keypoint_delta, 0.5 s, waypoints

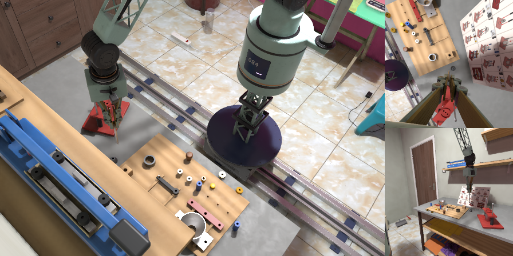R -218 1010 759, 0 100 -2, -95 -1 -31, 7. Camera 1262, 6 80 59, 100 -7 0

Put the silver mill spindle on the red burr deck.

R430462672494500501507501507
